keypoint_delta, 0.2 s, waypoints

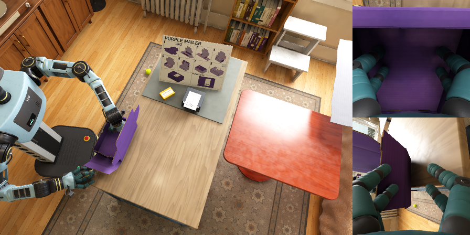R -383 1237 240, 86 36 37, -16 86 -48, 53, tips 18 -38 132, 19 31 132, -19 32 131, -19 -30 132. L -263 1293 509, 1 100 0, 95 -1 -31, 75, tips 19 46 132, 19 -46 131, -19 -46 131, -19 50 131. Base. Camera 2094, 4 90 43, 100 -5 0

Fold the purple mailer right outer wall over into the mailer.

R553459547498501518488529485t500491499i500514499m500515499r500480498 L501510501507500496491500502t500504500i500496500m500496500r500500499 B500500500
